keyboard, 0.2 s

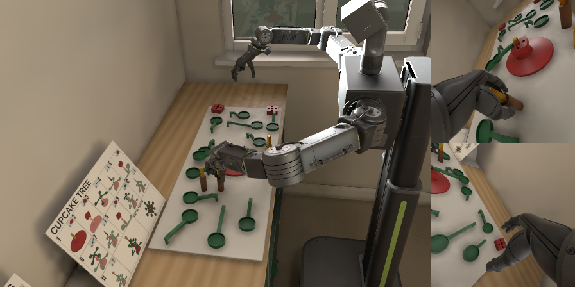R 70 777 1623, 0 100 0, -98 0 -22, 72, tips 12 -3 105, 20 81 105, 6 81 105, -8 33 55, -18 33 50. L -56 921 1103, 0 100 0, 34 0 -94, 31, tips 13 -16 105, 20 -60 105, 5 -59 105, -8 -34 56, -18 -33 50. Base. Camera 991, -4 57 82, 100 8 0

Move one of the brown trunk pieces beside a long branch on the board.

L> x9 thumb 0 -3 0 index 0 3 0 middle 0 3 0
